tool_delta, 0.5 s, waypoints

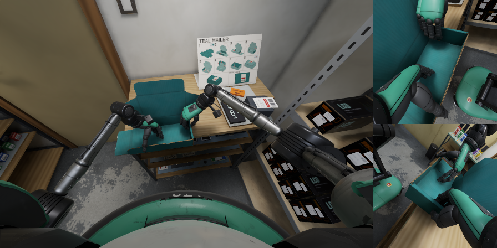R 21 549 384, 4 100 1, -97 4 -24, 4, tips 16 44 120, 22 63 124, 4 63 124, -12 63 120, -27 64 109. L -155 544 286, 2 88 -47, -48 -40 -78, 96, tips 15 12 123, 21 -105 124, 4 -106 125, -13 -107 122, -28 -104 102. Base. Head 0 53. Camera 1409, 0 81 59, 100 0 0

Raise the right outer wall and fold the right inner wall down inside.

R499501496500500500496t503523489i498481494m500491498r500498500l500496500 L498501506496501499500t500500500i500499500m500500501r495500501l500500500 B500500500 E501500
